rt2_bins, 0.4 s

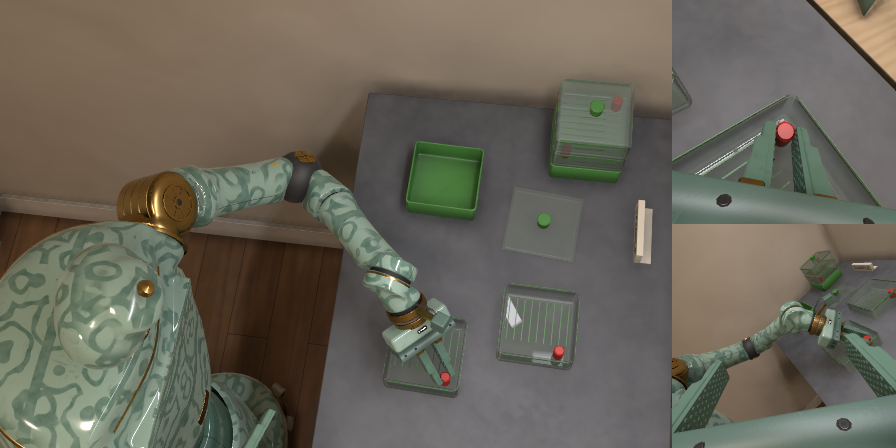R 383 -93 338, 23 94 -25, 86 -32 -40, 110. L 554 121 45, 49 -50 -71, -71 -70 1, 17. Base. Camera 601 -384 1801, -14 39 -91, 98 18 -8

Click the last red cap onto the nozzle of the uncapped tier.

0 128 128 128 128 128 128 0 128 128 112 128 128 128 255 128 128 128
